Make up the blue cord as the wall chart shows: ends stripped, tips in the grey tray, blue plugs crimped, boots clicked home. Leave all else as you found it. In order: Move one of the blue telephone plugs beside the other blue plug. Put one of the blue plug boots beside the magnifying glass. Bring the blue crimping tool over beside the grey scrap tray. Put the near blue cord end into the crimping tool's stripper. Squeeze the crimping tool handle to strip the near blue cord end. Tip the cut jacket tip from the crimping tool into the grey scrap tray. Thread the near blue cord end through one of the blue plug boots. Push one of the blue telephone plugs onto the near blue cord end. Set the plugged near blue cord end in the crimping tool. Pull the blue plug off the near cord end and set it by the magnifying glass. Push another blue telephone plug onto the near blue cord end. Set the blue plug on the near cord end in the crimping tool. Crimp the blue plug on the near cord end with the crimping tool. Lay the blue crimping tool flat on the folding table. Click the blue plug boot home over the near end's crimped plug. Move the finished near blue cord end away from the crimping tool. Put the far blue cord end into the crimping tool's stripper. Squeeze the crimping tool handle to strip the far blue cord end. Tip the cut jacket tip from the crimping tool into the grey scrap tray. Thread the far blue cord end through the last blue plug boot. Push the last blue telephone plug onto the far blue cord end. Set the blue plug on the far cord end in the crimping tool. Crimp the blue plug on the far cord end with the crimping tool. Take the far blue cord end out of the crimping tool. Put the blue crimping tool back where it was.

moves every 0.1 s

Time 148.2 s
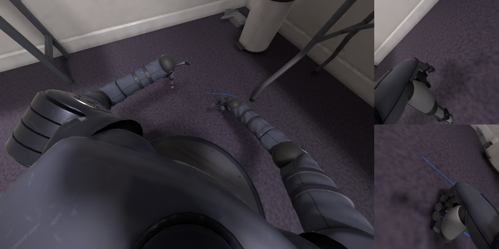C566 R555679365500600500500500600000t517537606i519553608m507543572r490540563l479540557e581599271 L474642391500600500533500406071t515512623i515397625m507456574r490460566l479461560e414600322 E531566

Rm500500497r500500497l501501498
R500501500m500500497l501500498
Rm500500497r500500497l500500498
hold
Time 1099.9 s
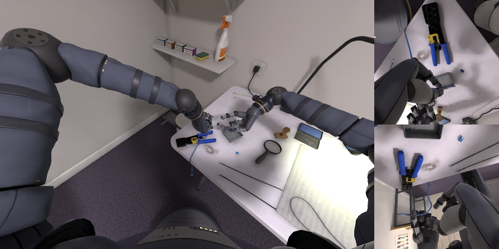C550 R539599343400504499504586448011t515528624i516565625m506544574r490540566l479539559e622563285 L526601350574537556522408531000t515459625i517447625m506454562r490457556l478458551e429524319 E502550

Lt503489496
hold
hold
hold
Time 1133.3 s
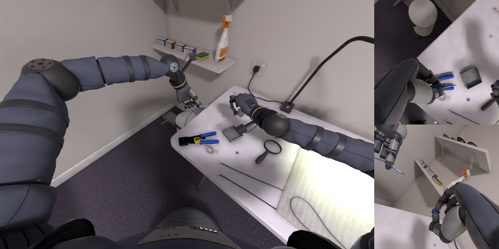C550 R552596364488577562471437572001t518535607i518556608m506545563r490543556l478542551e630569269 L516595362568559457522427436000t517459624i518446626m506455562r490457556l478458551e422537321 E502550

R473498487511510505500 L528500478
R473501491507506503500 L517500486
R477502494503502501500
R486502497
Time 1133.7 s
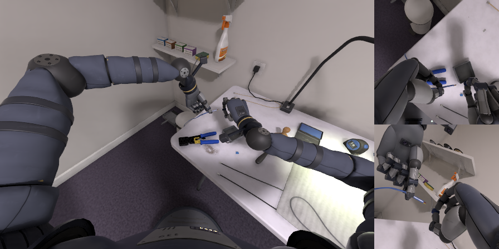C550 R541596360490569572481428567001t518535607i518556608m506545563r490543556l478542551e624580274 L524595356569559458523427435000t517459624i518446626m506455562r490457556l478458551e426536321 E502550

hold
hold
hold
hold
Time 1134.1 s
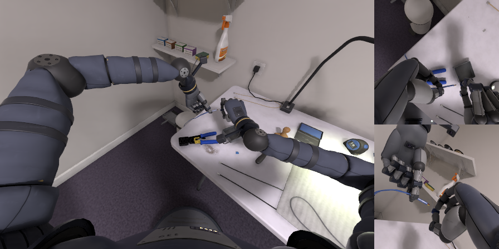C550 R540596360490569572481428567001t518535607i518556608m506545563r490543556l478542551e623581275 L524595356569559458523427435000t517459624i518446626m506455562r490457556l478458551e426536321 E502550

L500500500
hold
R499500500
R497499500501499499500
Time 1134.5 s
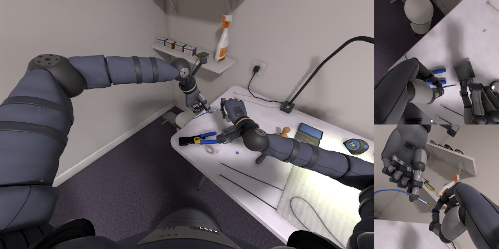C550 R540596360490569571481428567001t518535607i518556608m506545563r490543556l478542551e623581275 L524595356569559458523427435000t517459624i518446626m506455562r490457556l478458551e426536321 E502550

R495497500501498497500t500506497
R494497500501498496500
R494497500501498497500
hold
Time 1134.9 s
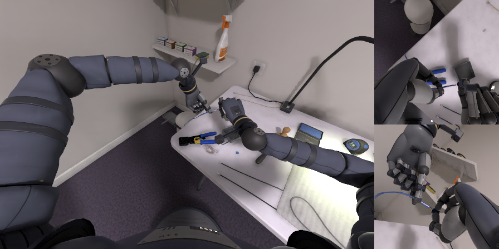C550 R538595360491568572476428565001t518535607i519556608m506545563r490543556l478542551e622581276 L524595356569559458523427435000t517459624i518446626m506455562r490457556l478458551e426536321 E502550

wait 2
R500499500
hold
R499499500
R497500499
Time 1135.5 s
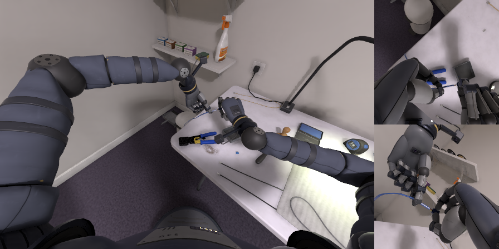C550 R537595360491568572476428565001t518535607i519556608m506545563r490543556l478542551e622581276 L524595356569559458523427435000t517459624i518446626m506455562r490457556l478458551e426536321 E502550

R497500499
R497500499
R496500499
R496500499
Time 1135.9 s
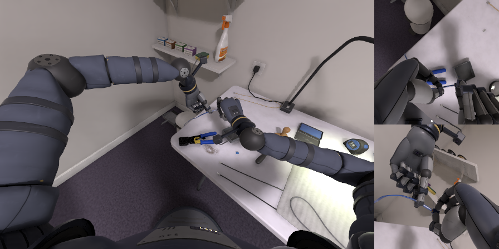C550 R536595360491568572476428565001t518535607i519556608m506545563r490543556l478542551e621581277 L524595356569559458523427435000t517459624i518446626m506455562r490457556l478458551e426536321 E502550

R497501499
R497501499
R497500499
R497500499
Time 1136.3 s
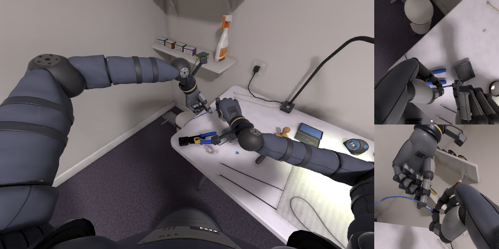C550 R535595359491568572475428565001t518535607i519556608m506545563r490543556l478542551e621582278 L524595356569559458523427435000t517459624i518446626m506455562r490457556l478458551e426536321 E502550

R498500499
hold
hold
R497500499
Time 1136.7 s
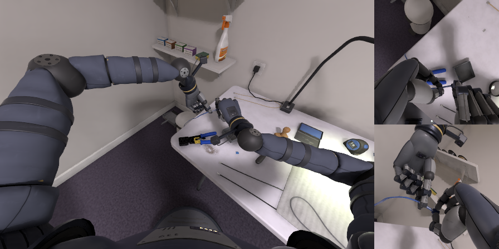C550 R534595359491568572476428565001t518535607i518556608m506545563r490543556l478542551e620582278 L524595356569559458523427435000t517459624i518446626m506455562r490457556l478458551e426536321 E502550

R495500499
R493501498
R493501498
R494500498
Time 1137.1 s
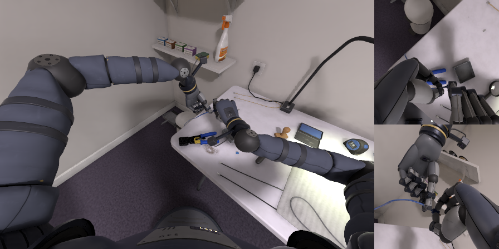C550 R531595359491569572476428565001t518535607i518556608m506545563r490543556l478542551e619584280 L524595356569559458523427435000t517459624i518446626m506455562r490457556l478458551e426536321 E502550

R494500499
R495500499
R497500499
R498500499
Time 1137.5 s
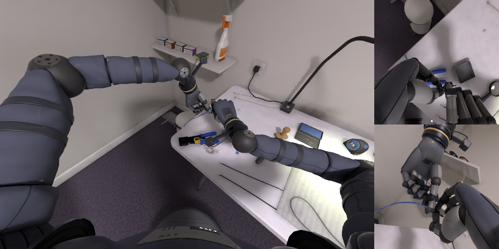C550 R530595358491568572475428565001t518535607i518556608m506545563r490543556l478542551e617585281 L524595356569559458523427435000t517459624i518446626m506455562r490457556l478458551e426536321 E502550

R498500499
hold
Rt500506497i502492495
hold
